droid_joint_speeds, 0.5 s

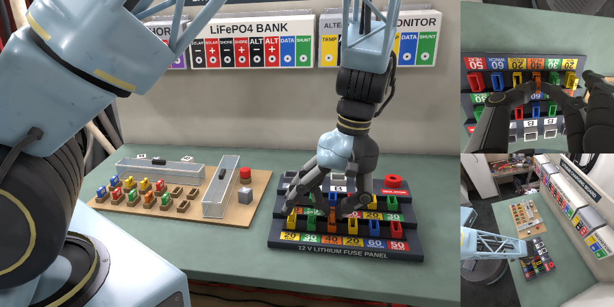R joints 34 41 35 116 -27 36 -103, 617 -29 74, -8 12 -99, -50 85 14, 1, tips 0 -12 174, 30 94 177, 0 12 177, -30 94 177. Torso joints 496. Camera -12 -388 527, 63 66 -41, 70 -71 -6

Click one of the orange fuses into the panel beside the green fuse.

[-0.04, 0.07, -0.05, -0.01, -0.04, -0.06, 0.03, 1.00, 0.000, -0.002, 0.003, 0.000, 0.000, 0.000, 0.000, 0.000, 0.000, 0.000, 0.000, 0.000, -0.001]
